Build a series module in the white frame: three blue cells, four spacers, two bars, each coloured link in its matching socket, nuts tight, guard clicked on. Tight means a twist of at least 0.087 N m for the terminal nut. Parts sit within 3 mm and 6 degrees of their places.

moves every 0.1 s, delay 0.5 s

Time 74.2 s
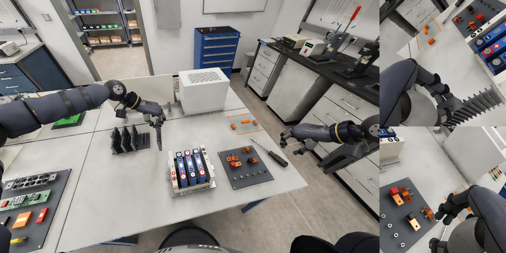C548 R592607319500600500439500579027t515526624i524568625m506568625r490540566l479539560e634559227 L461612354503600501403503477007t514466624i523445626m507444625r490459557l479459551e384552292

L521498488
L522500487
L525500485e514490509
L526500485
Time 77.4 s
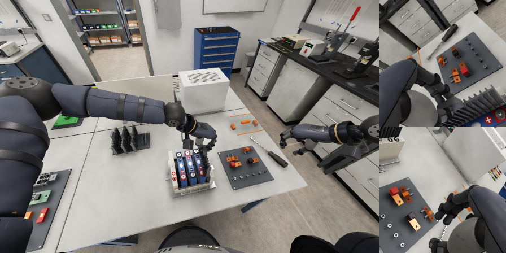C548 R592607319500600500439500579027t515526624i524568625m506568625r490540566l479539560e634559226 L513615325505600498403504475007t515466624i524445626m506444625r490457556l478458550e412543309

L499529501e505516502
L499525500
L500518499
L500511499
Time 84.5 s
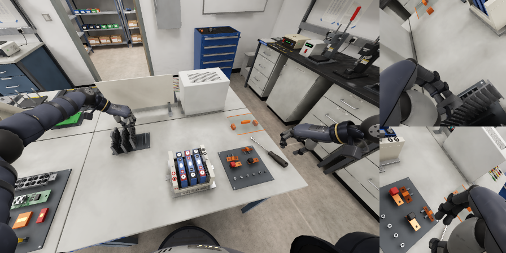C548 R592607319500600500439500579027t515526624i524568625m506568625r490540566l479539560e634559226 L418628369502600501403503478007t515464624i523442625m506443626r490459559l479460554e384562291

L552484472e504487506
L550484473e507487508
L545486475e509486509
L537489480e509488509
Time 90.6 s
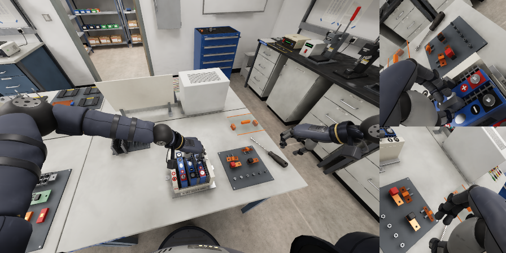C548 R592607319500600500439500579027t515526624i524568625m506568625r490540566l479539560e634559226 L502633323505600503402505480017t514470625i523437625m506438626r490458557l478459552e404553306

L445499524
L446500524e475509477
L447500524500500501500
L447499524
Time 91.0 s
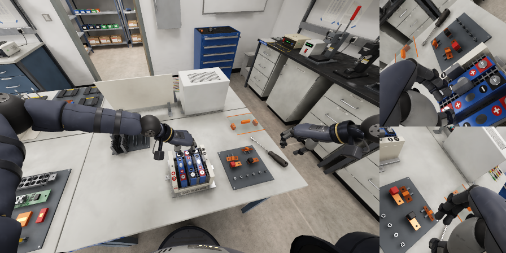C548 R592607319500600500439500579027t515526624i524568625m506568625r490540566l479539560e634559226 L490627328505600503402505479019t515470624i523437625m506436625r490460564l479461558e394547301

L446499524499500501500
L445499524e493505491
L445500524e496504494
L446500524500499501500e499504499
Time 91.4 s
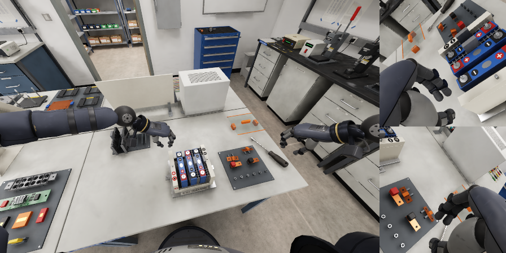C548 R592606319500600500439500579027t515526624i524568625m506568625r490540566l479539560e634559227 L466627339505600502402506479018t515470624i523437625m506436625r490460566l478461559e381552290

L447500524e502505502
L447499524e506505508
L450501522
L455504520499500501500
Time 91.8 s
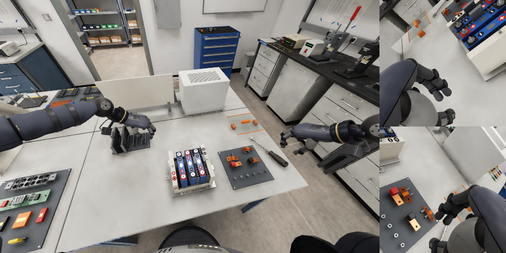C548 R592607319500600500439500579027t515526624i524568625m506568625r490540566l479539560e634559227 L442626350504600501402505479018t515470624i523437625m506436625r490460566l478461559e376556283

L468509514
L482513508
L492509504
hold
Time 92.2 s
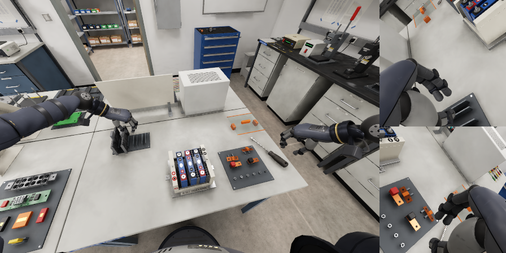C548 R592607319500600500439500579027t515526624i524568625m506568625r490540566l479539560e634559227 L418626360504600501403504478018t515470624i523437625m506436625r490460566l478461559e376559284

hold
L500499500500499500500
hold
L500500500
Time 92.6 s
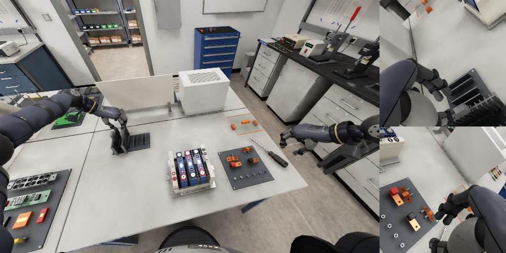C548 R592607319500600500439500579027t515526624i524568625m506568625r490540566l479539560e634559226 L404630366504600501403504478018t515470624i523437625m506436625r490460566l478461559e382563289

L500501500t500503500i500497500m501497500
L500506501
L501512501
L501515501
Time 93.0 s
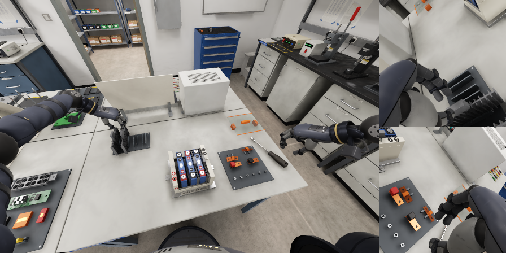C548 R592607319500600500439500579027t515526624i524568625m506568625r490540566l479539560e634559227 L403631367504600500403504478018t515470624i523437625m506436625r490460566l478461559e382563290

L500516501
L501513501
L501509500
L500505499
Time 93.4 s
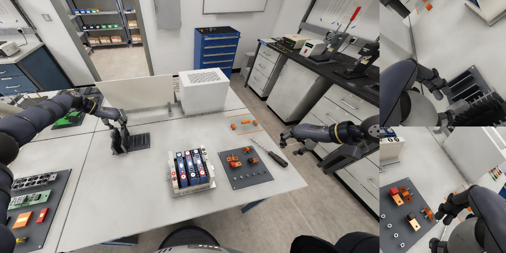C548 R592607319500600500439500579027t515526624i524568625m506568625r490540566l479539560e634559227 L403632367504600500403504477023t515472624i523435625m507434625r490460566l478461559e383564290

hold
hold
hold
Lt500494500i500504500m500505500
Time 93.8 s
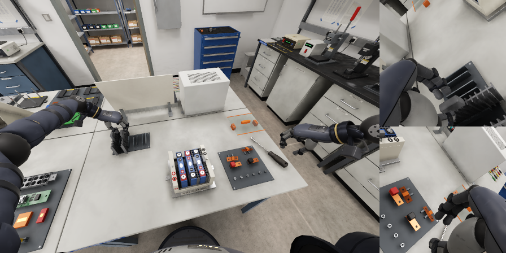C548 R592607319500600500439500579027t515526624i524568625m506568625r490540566l479539560e634559226 L404638367504600500403504477024t515473624i523434625m507433625r490460566l478461560e385568291

hold
Lt500494500i500505500m500505500
Lt500495500i500505500m500505500
Lt500495500i500505500m500505500
Lt500495500i500505500m500505500
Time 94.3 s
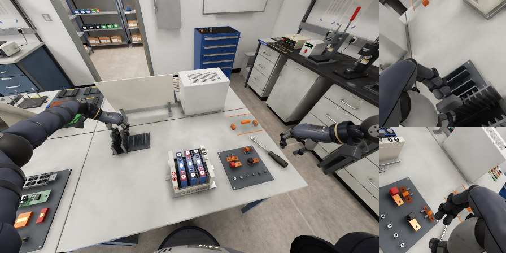C548 R592607319500600500439500579027t515526624i524568625m506568625r490540566l479539560e634559226 L404640367504600500403504477024t515473624i523434625m507433625r490460566l478461559e386569291

Lt500498500i500501500m499501500
L500500500t501492497i499503499m499503498r500500499l500500499
Lt502485494i499506497m499506496r500500497l501500497
Lt502481493i499508497m500509496
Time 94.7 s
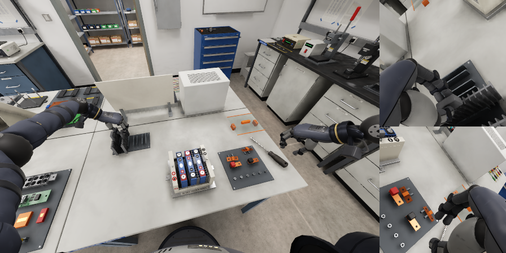C548 R592607319500600500439500579027t515526624i524568625m506568625r490540566l479539560e634559226 L404640367504600500403504477010t515466625i524440625m507440625r490460566l478461559e386569291

L500494500t502483494r500500497l501499497
L500484500i498508497r500500497l501500498e495488498
L500477499l500500498
L502475498r500500497l500500498
L512477493
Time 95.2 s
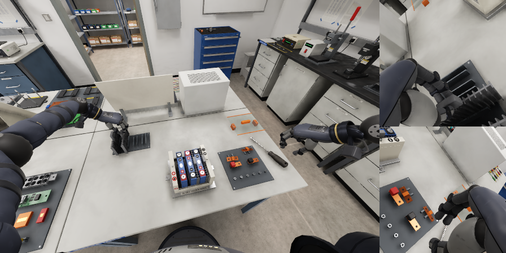C548 R592607319500600500439500579027t515526624i524568625m506568625r490540566l479539560e634559226 L403639367504600500403504477008t515464624i524441626m506441625r490460565l479461558e386569291

L526479486r500499497l500499498
L539482479e482485483
L549483474e485484485
L553485472r500499498l500499498e489487488
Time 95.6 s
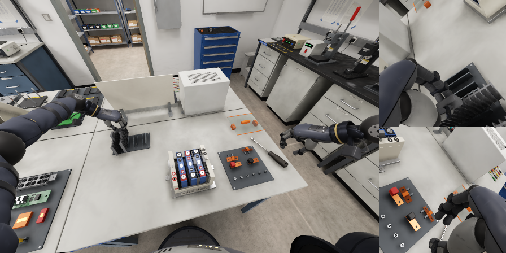C548 R592607319500600500439500579027t515526624i524568625m506568625r490540566l479539560e634559226 L403634367503600501403503477007t515464624i523442625m507442625r490460561l479461555e384565290

L554485471500501500500e493488492
L554486471e497490496
L554485472t501483494r499498499e500489501
L554485472e504487505
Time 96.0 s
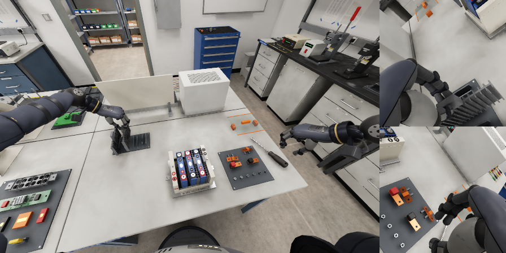C548 R592607319500600500439500579027t515526624i524568625m506568625r490540566l479539560e634559226 L414625362503600501403503477007t515464624i523442625m507442625r490459558l479460553e377558284

L554486471e507487509
L553486472e510486512
L551488474e515484516
L544491477
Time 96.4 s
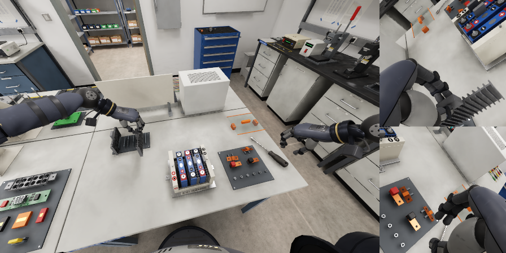C548 R592607319500600500439500579027t515526624i524568625m506568625r490540566l479539560e634559227 L437618349503600501403503478007t515464624i523442625m507442625r490458556l478459551e373553280

L533494482
L525497486
L523498487
L523499488
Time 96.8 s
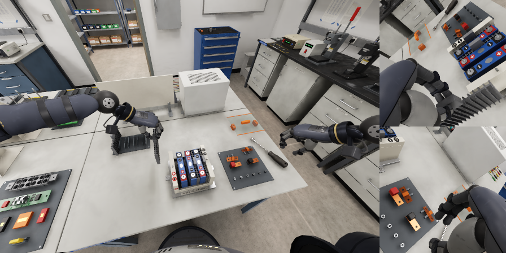C548 R592607319500600500439500579027t515526624i524568625m506568625r490540566l479539560e634559227 L461612337503600501402503478007t515464624i523442625m507442625r490457556l478459551e377547284

L520500490
L519500490e514492510
L519499490
L517502491
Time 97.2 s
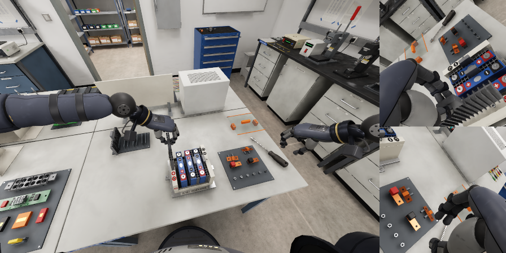C548 R592607319500600500439500579027t515526624i524568625m506568625r490540566l479539560e634559226 L477609328503600501402503478007t515464624i523442625m507442625r490457556l478459551e383541290

L513509493
L507510495
hold
hold
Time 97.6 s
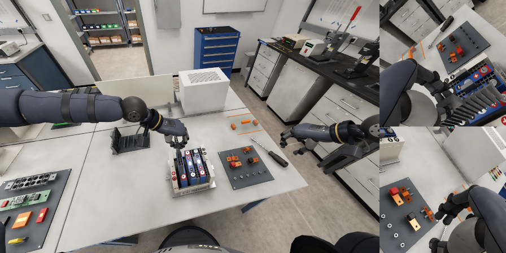C548 R592607319500600500439500579027t515526624i524568625m506568625r490540566l479539560e634559226 L486609323503600500402503478007t515464624i523442625m507442625r490457556l478459551e389539295

hold
hold
L500501500501500500500
L500503501502500500500
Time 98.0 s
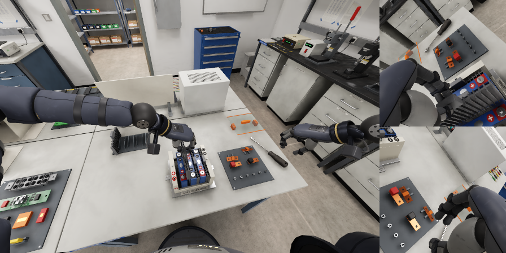C548 R592607319500600500439500579027t515526624i524568625m506568625r490540566l479539560e634559226 L492612320503600500402503478007t515464624i523442625m507442625r490457556l478459551e393539299

L500504501
L499504500501500499500
L499504500
L500504500
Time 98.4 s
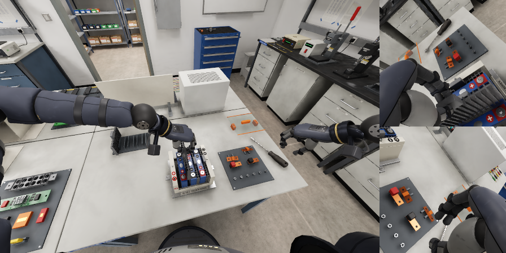C548 R592607319500600500439500579027t515526624i524568625m506568625r490540566l479539560e634559227 L492612320503600500402503478007t515464624i523442625m507442625r490457556l478459551e393539299

L500504500
L500505500
hold
L500501500
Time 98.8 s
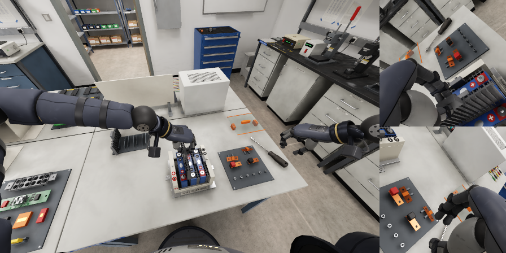C548 R592607319500600500439500579027t515526624i524568625m506568625r490540566l479539560e634559226 L492614321504600503403504478007t515464624i523442625m507442625r490457556l478459551e393539299

hold
hold
L500509500
L500519500e505508504
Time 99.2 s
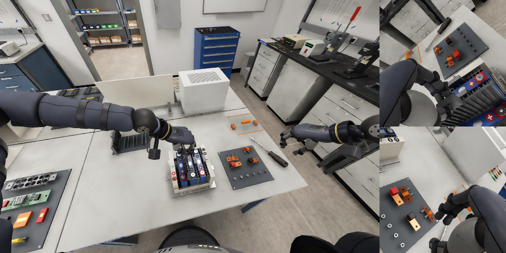C548 R592607319500600500439500579027t515526624i524568625m506568625r490540566l479539560e634559226 L492616321504600503403505478007t515464624i523442625m507442625r490457556l478459551e393541299

L500528499
L500531500
L499530500
L499525500i499507498m499509496
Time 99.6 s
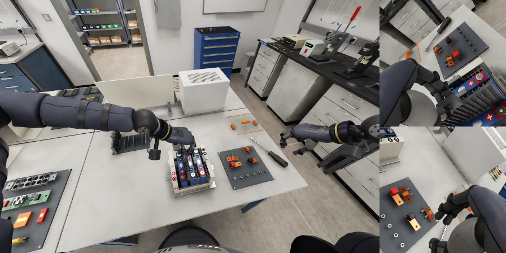C548 R592607319500600500439500579027t515526624i524568625m506568625r490540566l479539560e634559227 L492616321504600503403505478007t515464624i523442625m507442625r490457556l478459551e393541299

L500518500
L500511500
L500505499
hold
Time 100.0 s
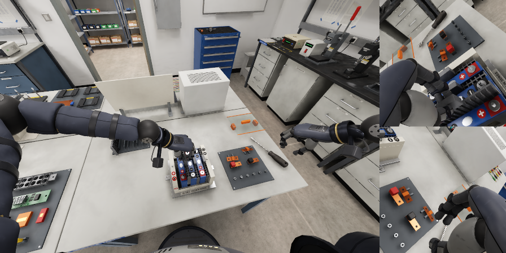C548 R592607319500600500439500579027t515526624i524568625m506568625r490540566l479539560e634559226 L492629321504600502403505478007t515464624i523442625m507442625r490457556l478459551e395547301

hold
L500500500t500492498i500504499m499505498
Lt501500500i500501500m500501500
L500500501501500500500t500501500i500498500m500498500
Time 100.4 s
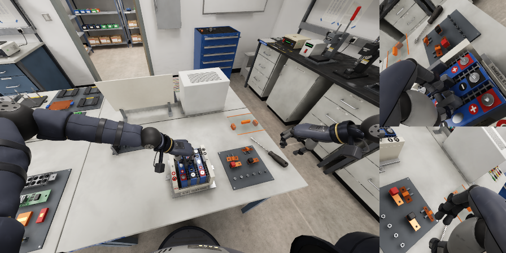C548 R592607319500600500439500579027t515526624i524568625m506568625r490540566l479539560e634559226 L492636321504600503403505478007t515464624i523442625m507442625r490457556l478459551e396553302

L500499501t500502500i499497500m500497500
L500493500t500503500i500496500m500496500
L499487500i500496500m500497500
L494484502t500503500i500498500r500502502l500501502e496483497
L485484507r500501504l500501503
L470488513r500502507l501502506
